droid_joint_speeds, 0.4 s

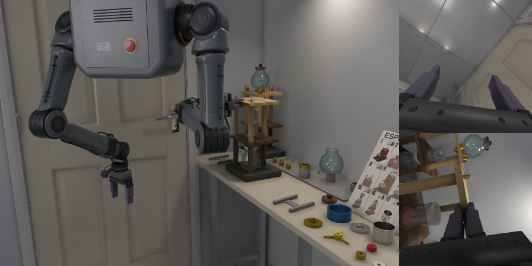R joints -11 7 -38 115 65 -4 78, 479 -214 1126, 90 -43 0, 0 0 100, 12. L joints -33 3 -8 100 5 -67 -17, 199 215 746, 0 0 -100, 34 94 0, 94. Torso joints 583. Base. Camera -1038 -653 1357, 90 37 -22, 38 -93 -2

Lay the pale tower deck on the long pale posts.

[0.00, 0.00, 0.00, -0.02, 0.00, 0.01, 0.02, 0.68, 0.00, 0.00, 0.00, 0.00, 0.00, 0.00, 0.00, 0.00, 0.000, 0.000, 0.000, 0.000]
